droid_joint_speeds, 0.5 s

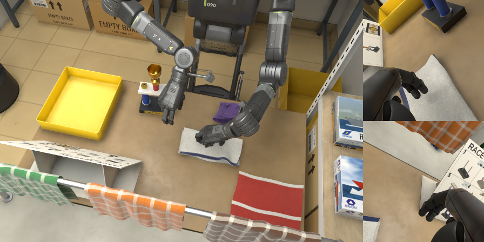R joints 106 23 -115 98 63 -72 100, 537 -87 189, 0 0 -100, 96 -29 0, 57, tips 15 11 125, 24 83 125, 6 83 125, -10 40 66, -21 39 60. L joints 47 7 -24 60 58 -88 -69, 537 61 43, 0 -2 -100, 0 100 -2, 64, tips 15 -7 125, 24 -86 126, 6 -86 125, -10 -40 66, -22 -39 59. Torso joints 346. Base. Camera 1177 70 1173, -53 -11 -84, -22 98 1

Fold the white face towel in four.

[0.00, 0.00, 0.00, 0.00, 0.00, 0.00, 0.00, 0.40, 0.000, 0.000, 0.000, 0.000, 0.000, 0.000, 0.000, 0.000, 0.000, 0.000, 0.000, 0.000, 0.000, 0.000, 0.000, -0.02, -0.01, -0.01, -0.09, -0.01, 0.07, -0.08, 0.32, 0.000, 0.000, 0.000, 0.000, 0.000, 0.000, 0.000, 0.000, 0.000, 0.000, 0.000, 0.000, 0.000, 0.000, 0.000, 0.000, 0.000, 0.000, 0.000]
